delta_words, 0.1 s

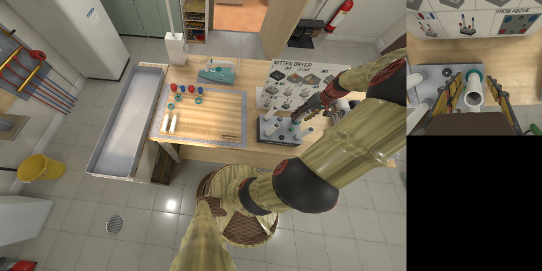R 554 676 392, 0 100 0, 99 0 -11, 63. Base. Camera 797, 0 92 38, 100 0 0

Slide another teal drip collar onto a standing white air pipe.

R up 48 near 1 tipaway 0
